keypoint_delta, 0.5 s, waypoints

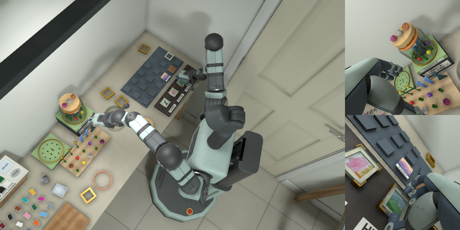R 263 1500 863, 1 100 0, -82 1 57, 26, tips 13 13 91, 14 66 92, 5 37 55, -8 35 49. L -156 1259 475, 0 100 0, 96 0 -28, 81, tips 13 10 103, 18 -89 104, 3 -89 105, -11 -90 102. Base. Camera 1526, 13 91 39, 99 -14 0

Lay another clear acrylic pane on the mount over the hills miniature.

R500500500503501497497501503t500499500i500501500m500500500r500499501 L500500499500500501500500501 B500500500
